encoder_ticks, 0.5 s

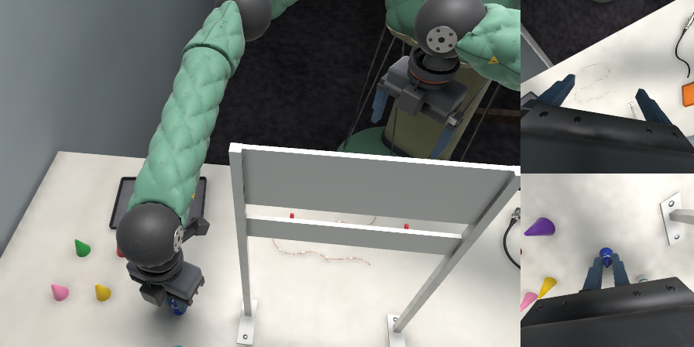R joints 84 0 -89 36 -93 82 -165, 1055 63 35, 3 6 -100, -34 94 4, 19. L joints 91 53 -80 126 96 -98 74, 614 189 222, 0 0 -100, 0 100 0, 110. Torso joints 599. Camera 1144 363 746, -43 -44 -79, -70 71 -1
3005,2052,1036,2453,991,2977,172,19,3085,2646,1136,3480,3144,930,2887,110,599

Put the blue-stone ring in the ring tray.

3016,2048,1025,2453,981,2988,179,13,3085,2646,1136,3481,3144,930,2888,110,599
